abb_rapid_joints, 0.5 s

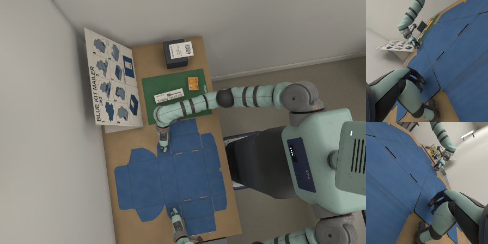R joints 43 24 -12 55 96 -87 -55, 576 -187 -1, 16 10 -98, 17 98 12, 25, tips 13 13 90, 13 66 91, 5 36 62. L joints 46 26 -23 55 101 -80 -56, 579 165 -2, 16 -10 -98, -15 98 -12, 25, tips 13 -13 90, 14 -66 92, 5 -37 62. Torso joints 313. Base. Camera 516 -93 1209, -5 -15 -99, -98 18 2
T_ROB_R: MoveAbsJ [43.4,23.7,-11.6,55.0,96.2,-87.0,-55.5], vmax, fine, tool0;
T_ROB_R: g_MoveTo 25.3;
T_ROB_R: Set_thumb [12.8,12.9,90.3];
T_ROB_R: Set_index [13.4,65.7,91.3];
T_ROB_R: Set_middle [5.4,36.1,62.3];
T_ROB_L: MoveAbsJ [45.9,26.4,-22.7,54.6,101.2,-79.6,-55.7], vmax, fine, tool0;
T_ROB_L: g_MoveTo 25.4;
T_ROB_L: Set_thumb [13.3,-13.3,90.0];
T_ROB_L: Set_index [13.6,-65.9,91.5];
T_ROB_L: Set_middle [5.2,-36.6,62.4];
Set_torso [312.7];
Set_base [0.0,0.0,0.0];

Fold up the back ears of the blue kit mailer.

T_ROB_R: MoveAbsJ [43.0,22.9,-12.2,56.4,95.3,-86.3,-54.2], vmax, fine, tool0;
T_ROB_R: g_MoveTo 25.5;
T_ROB_R: Set_thumb [13.1,12.7,90.4];
T_ROB_R: Set_index [12.6,65.5,91.8];
T_ROB_R: Set_middle [5.3,36.0,62.3];
T_ROB_L: MoveAbsJ [45.7,25.5,-23.3,55.5,100.2,-78.6,-54.8], vmax, fine, tool0;
T_ROB_L: g_MoveTo 26.6;
T_ROB_L: Set_thumb [13.7,-12.7,91.4];
T_ROB_L: Set_index [13.2,-66.2,91.3];
T_ROB_L: Set_middle [5.2,-36.9,62.8];
Set_base [0.0,-0.1,0.0];
